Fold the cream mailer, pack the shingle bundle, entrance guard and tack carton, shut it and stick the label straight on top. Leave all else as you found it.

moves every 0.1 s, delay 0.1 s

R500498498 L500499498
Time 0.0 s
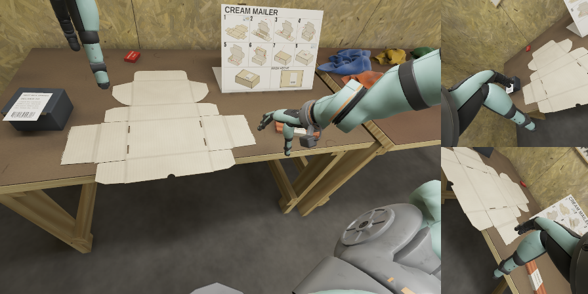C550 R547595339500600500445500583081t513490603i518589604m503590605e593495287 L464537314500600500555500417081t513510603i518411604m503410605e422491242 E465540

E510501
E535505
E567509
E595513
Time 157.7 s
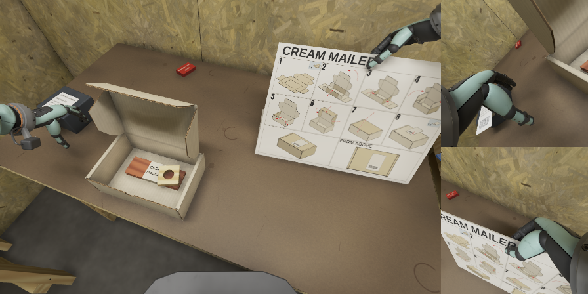C555 R586570356437575479525545585004t512529604i517545605m503546604e618553276 L404607339503600509472510404070t513502605i518420606m503420606e366558246 E500545

Rt501488500i501515500m500514501
Rm501510501
hold
hold
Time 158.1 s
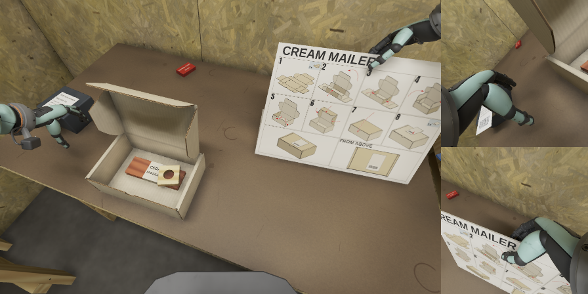C555 R586570356437575479525545585033t513516604i518562605m503562605e618553276 L404607339503600509472510404070t513502605i518420606m503420606e366558246 E500545

hold
hold
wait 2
R501492502
R503482507
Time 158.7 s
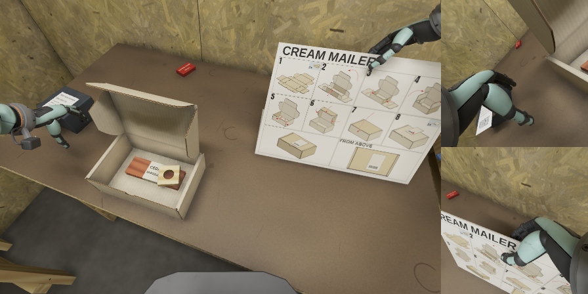C555 R586570357437575479525546585035t513516604i518563605m503563605e618553276 L404607339503600509472510404070t513502605i518420606m503420606e366558246 E500545

R505476511
R504473512
R498471500502498499500
R488469480504494499500
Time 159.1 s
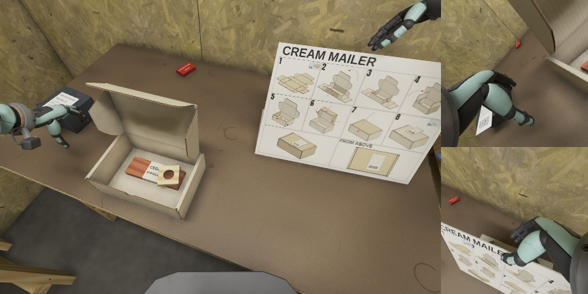C555 R588560361437575479525545586035t513516604i518563605m503563605e613547281 L404607339503600509472510404070t513502605i518420606m503420606e366558246 E500545

R482483463508490497500t500494501i500506500m500506500e519505478
R480510454513484493500t500489501i500511500m500511500e526521466
R481532452516482490500t500484500i500516500m500516500e527528459
R485543454516483487500t500487500m500513500e523529457
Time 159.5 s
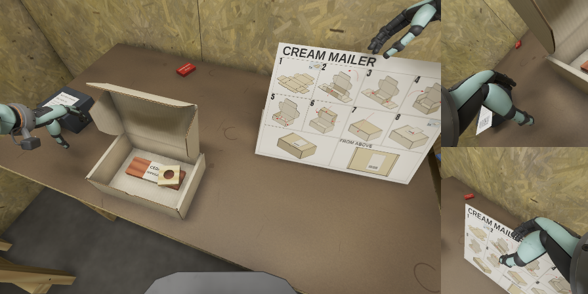C555 R579561343450585482509526596055t513506605i518573606m503573605e624551267 L404607339503600510472510404070t513502605i518420606m503420606e366558246 E500545

R491548458516485483500i500507500e518527458
R497551462515488479500e513526461
R500541472511492482500e508520471
R501518486505496492500
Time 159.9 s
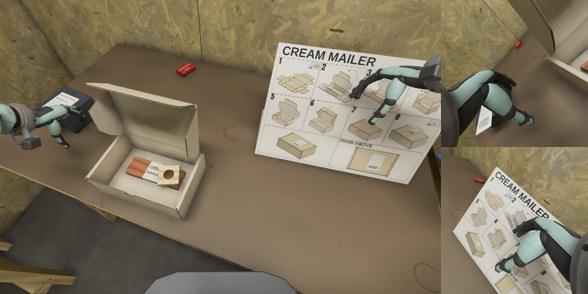C555 R577581329476597494497505600070t513498605i518580606m503581605e629560253 L404607339503600509472510404070t513502605i518420606m503420606e366558246 E500545

R500503496
hold
hold
hold
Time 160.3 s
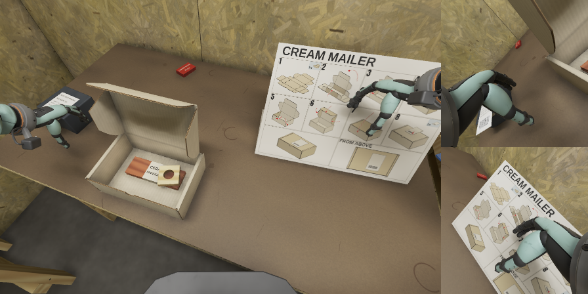C555 R577584328480598496495503600070t513498605i518580606m503581605e630562249 L404607339503600509472510404070t513502605i518420606m503420606e366558246 E500545

hold
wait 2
R499499499
B500505494
B500514483
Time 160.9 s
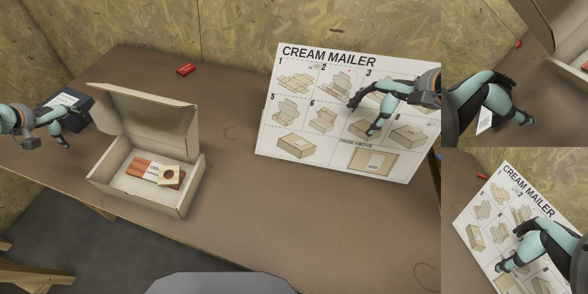C555 R577584328480598496495504600070t513498605i518580606m503581605e630562249 L404607339503600509472510404070t513502605i518420606m503420606e366558246 E500545

B500523471
B500532461
B501540451
B502547442
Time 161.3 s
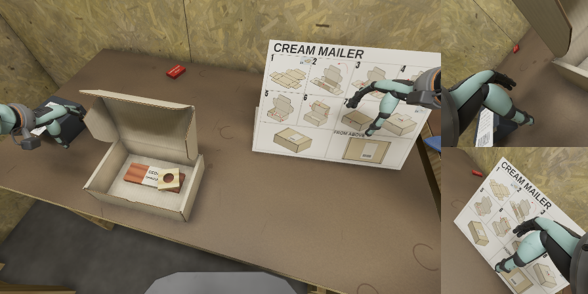C555 R576584328480598496495503600070t513498605i518580606m503581605e629562250 L403607339503600510472510404070t513502605i518420606m503420606e365558246 E500545

B502553435
R500499500 B502557429
B503559426
B503561424
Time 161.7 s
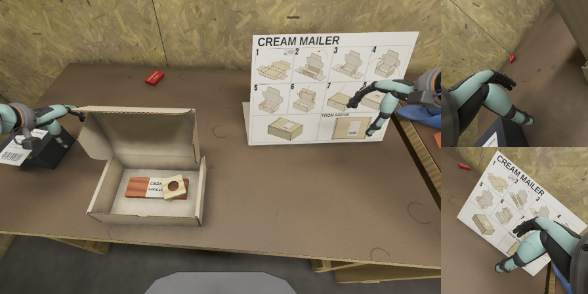C555 R577584328480598496495503600070t513498605i518580606m503581605e632563254 L404607340503600510472510404070t513502605i518420606m503420606e368558243 E500545

B503561424
B503558427
B502555431
B501551438
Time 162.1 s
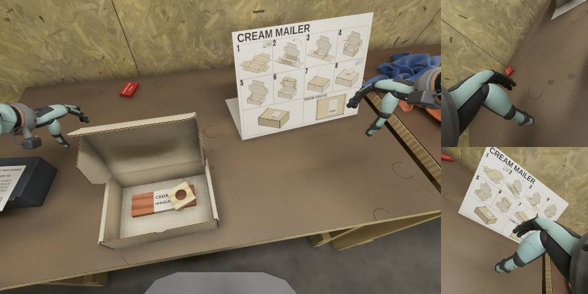C555 R577583328480598496495503600070t513498605i518580606m503581605e630563250 L404608340503600509472510404070t513502605i518420606m503420606e367558247 E500545

B501545445
B501537454
B501529464
R503500499500500500500 B501520475
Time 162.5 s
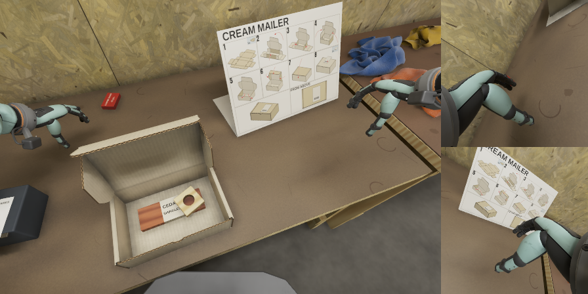C555 R578583328480598496495503600070t513498605i518580606m503581605e632562251 L404608340503600509472510404070t513502605i518420606m503420606e368558245 E500545

B500510487
R503499499
hold
hold
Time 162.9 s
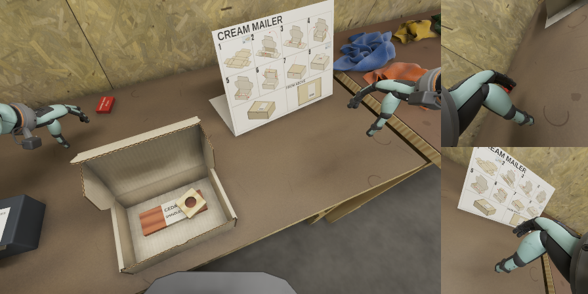C555 R577583328480598496495503600070t513498605i518580606m503581605e630562249 L404607339503600509472510404070t513502605i518420606m503420606e366558246 E500545

hold
hold
L496501523499496500500t500507499i500493499m500493500
L494503547498492500500m500492500
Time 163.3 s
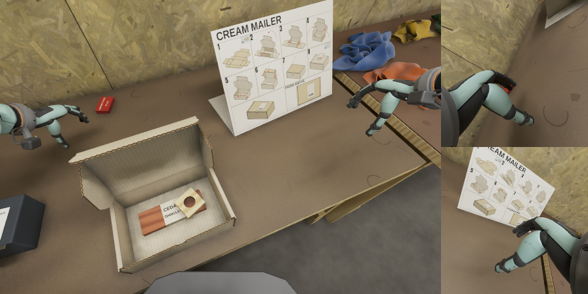C555 R577583328480598496495503600070t513498605i518580606m503581605e630562250 L403608344503600509475509404073t513504605i518418606m503418606e367561250 E500545

L495503556497491501500t500506499i500494499
L495503556497491501500
L494502556497490501500i500499500
L493503555498490501500
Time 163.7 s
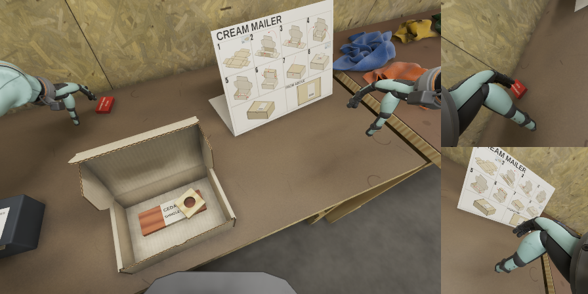C555 R577583328480598496495504600070t513498605i518580606m503581605e630562249 L401610365502600504486504401081t513509604i518412605m503412606e375568266 E500545

L494508553498490501500
L495512548498490501500
L498508528499494502500
L500502508500498502500
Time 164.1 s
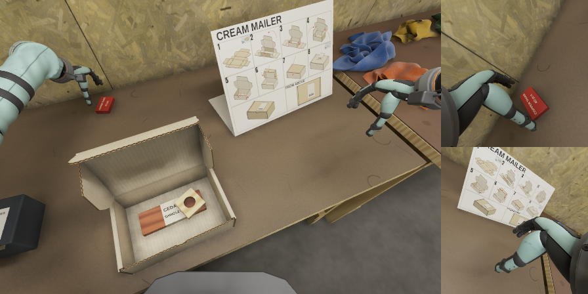C555 R577583327480598496495504600070t513498605i518580606m503581605e630562249 L399614387502600499500499400081t513510604i518412605m503412606e395569288 E500545

hold
hold
L500508499
L501518501501500500500
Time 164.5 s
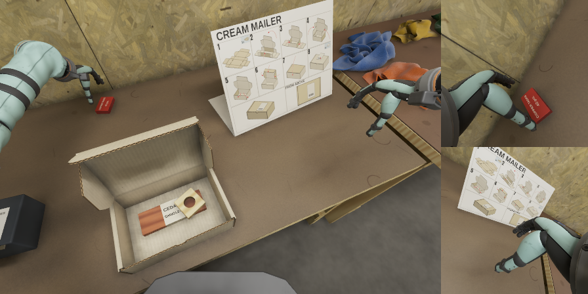C555 R577583327480598496495503600070t513498605i518580606m503581605e630562249 L398615388500600500501500400081t513510604i518412605m503412606e398569291 E500545

L501522501
L501521500t500494501i500503501m500502500
L501519498t500492501i500505501m500504500
L500517498
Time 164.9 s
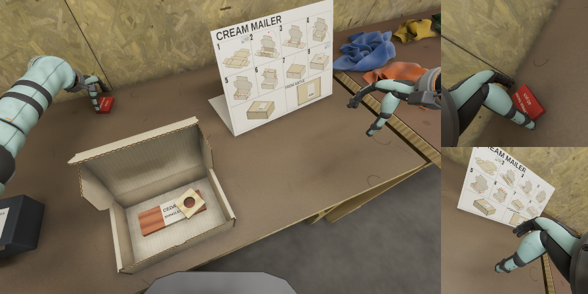C555 R577583327480598496495504600070t513498605i518580606m503581605e630562249 L399625388500600500501500400081t513506604i518413605m503413606e402572292 E500545

L500510498t500495500i500504500m500504500
Lt500502500i500504500m500504500
Lm500504500
Li500504500m500504500
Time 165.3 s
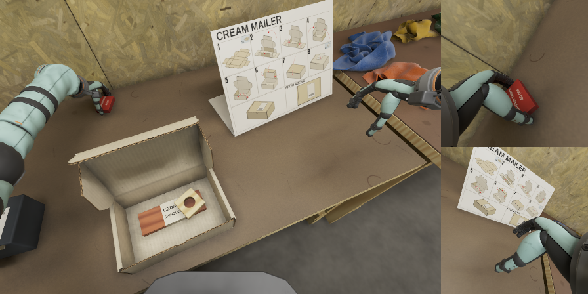C555 R577583327480598496495504600070t513498605i518580606m503581605e630562249 L399629389500600500501500400071t513503605i518420606m503418606e404574293 E500545

Lm500504500
Li500503500m500505500
Li500503500m500505500
Li500503500m500505500
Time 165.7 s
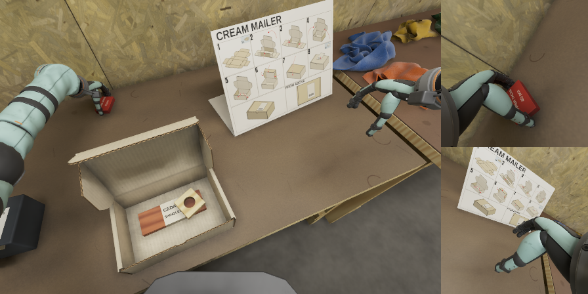C555 R577583327480598496495504600070t513498605i518580606m503581605e630562249 L399629389500600500501500400069t513505604i518423606m503423606e404574293 E500545

Li500503500m500500499
L501497498t500496501i500499500
Lt500491502i500502500m500501500
Lt500487502i500505500m500504500
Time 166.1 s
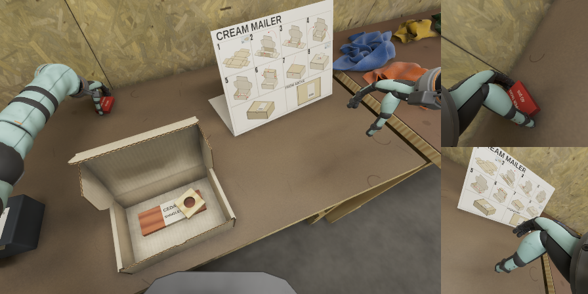C555 R577583327480598496495504600070t513498605i518580606m503581605e630562249 L399629389500600501501501400069t513505605i518424606m503423605e404574293 E500545

Li500507500m500505500
Lt500491501
L500491498m500506500
L500478498m500505500
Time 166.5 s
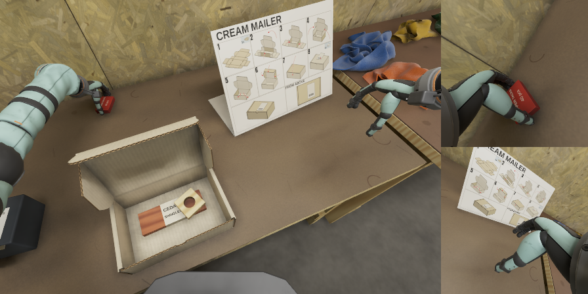C555 R577583327480598496495504600070t513498605i518580606m503581605e630562249 L399628388500600500501500400066t513502605i518424605m503424605e404574292 E500545

L507467494
L521462486
L532462478
L538462475
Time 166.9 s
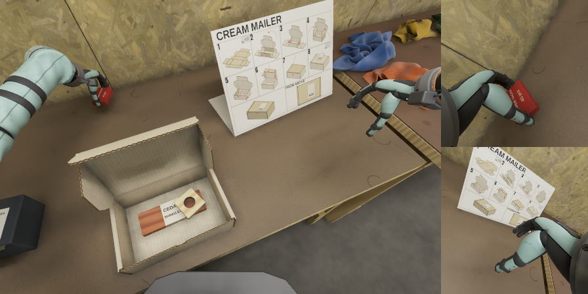C555 R577583327480598496495504600070t513498605i518580606m503581605e630562249 L407613383500600501501501400066t513503605i518424605m503424605e394571287 E500545

L540462474
L541463474
L532471480
L514486490
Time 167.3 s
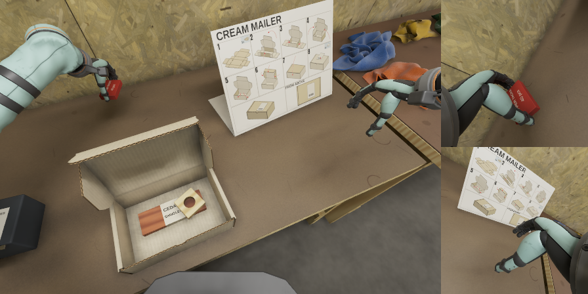C555 R577583327480598496495504600070t513498605i518580606m503581605e630562249 L423598373499600501501501400066t513503605i518424605m503424605e389567284 E500545

L503496497
hold
hold
hold
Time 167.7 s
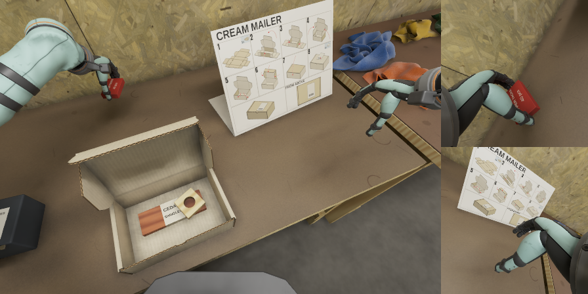C555 R577583327480598496495504600070t513498605i518580606m503581605e630562249 L423598373500600501501501400066t513503605i518424605m503424605e389567284 E500545

hold
B496496507
B489489520
B481481534
B474474546
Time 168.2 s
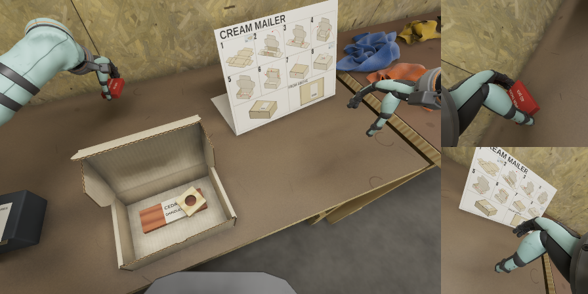C556 R577583327480598495495504600070t513498605i518580606m503581605e632562248 L424598372500600500501500400066t513503605i518424605m503424605e390567279 E500545

B469467556
B466462564
B463460569
B462459572
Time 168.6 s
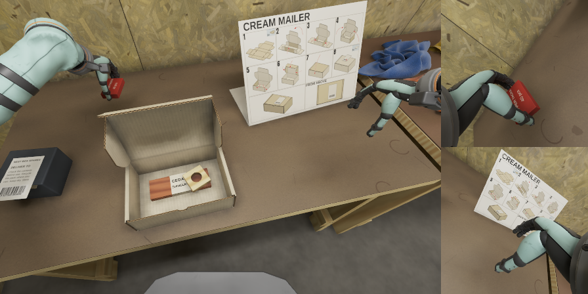C555 R577583327480598496495503600070t513498605i518580606m503581605e631562249 L424597372500600501501501400066t513503605i518424605m503424605e390567284 E500545

L501499500 B462458572
B464460568
B467464562
B471470554
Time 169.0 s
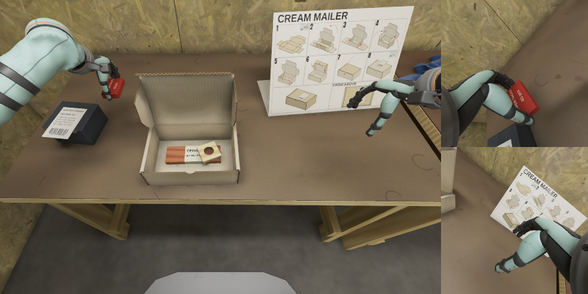C555 R577583328480598496495503600070t513498605i518580606m503581605e630562251 L424597373500600501501501400066t513503605i518424605m503424605e389567281 E500545

B477476543
B484483529
B491491515
hold
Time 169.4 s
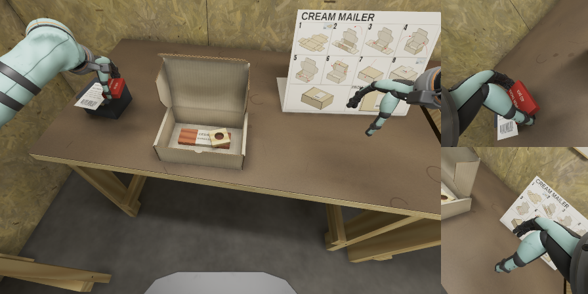C555 R577584328480598496495503600070t513498605i518580606m503581605e629562251 L423597373500600501501501400066t513503605i518424605m503424605e389567285 E500545

hold
hold
hold
hold
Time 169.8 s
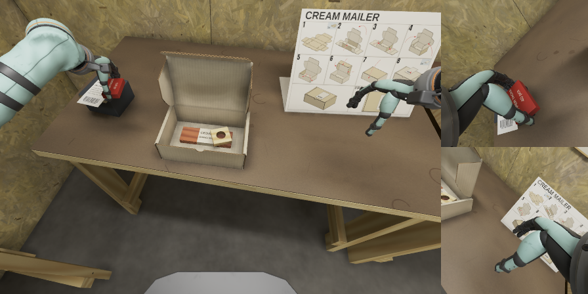C555 R577584327480598495495504600070t513498605i518580606m503581605e630562249 L424598373500600500501500400066t513503605i518424605m503424605e390567284 E500545

hold
hold
hold
L513495479502500500500
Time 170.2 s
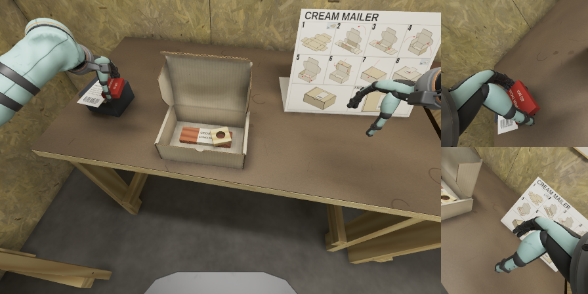C555 R577583327480598496495503600070t513498605i518580606m503581605e630562249 L424597373500600501501501400066t513503605i518424605m503424605e389567284 E500545

L528491458503501500500
L533494451502500500500
L535499451502499499500
L538503455501498499500
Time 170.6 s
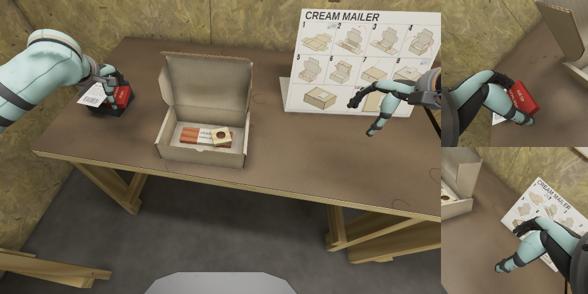C555 R577583327480598496495503600070t513498605i518580606m503581605e630562249 L433596359500600504501504400066t513503605i518424605m503424605e384567279 E500545

L541505459499497499500t499491501i500507501
L546507465499496499500
L550508472499495500500
L552507488498493500500
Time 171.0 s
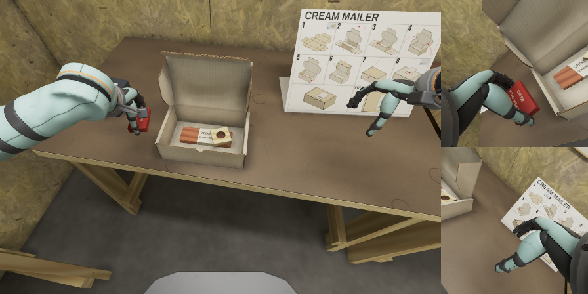C555 R577583328480598496495504600070t513498605i518580606m503581605e630562249 L451599341501600505505505400066t513503605i518425606m503424605e387570281 E500545

L552507506497492500500
L547506525497492500500
L537504535497492500500
L520501524498494500500
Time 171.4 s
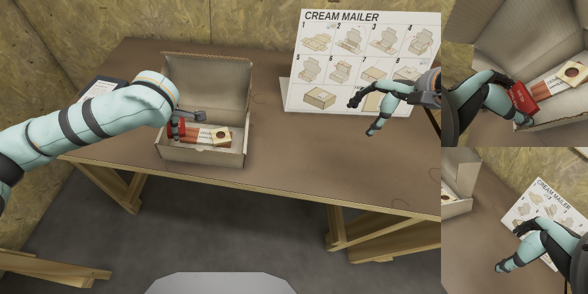C555 R577584328480598496495504600070t513498605i518580606m503581605e629562249 L473602343500600502517502401066t512503605i518425606m503424605e407573295 E500545

L505499507
L498498500501500499500
hold
hold
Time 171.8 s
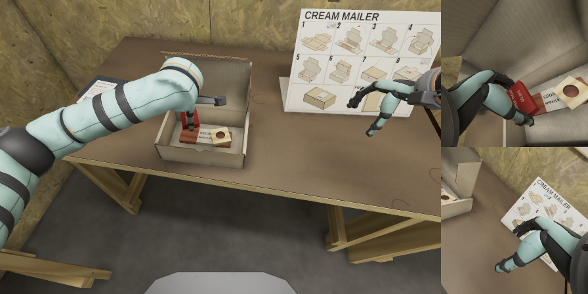C555 R577583327480598496495503600070t513498605i518580606m503581605e630562249 L479603349500600500522500402066t512503605i518425606m503424605e415573298 E500545

hold
hold
hold
L498498500t501491502i499506500
